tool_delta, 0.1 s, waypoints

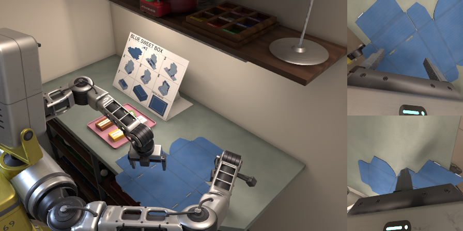R 166 920 727, -2 95 30, -14 30 -94, 0. L -92 922 829, 5 97 23, 99 -3 -10, 105. Base. Camera 983, 0 63 78, 100 0 0

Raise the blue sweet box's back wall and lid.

R513487492506488544501 L444512497506478469505
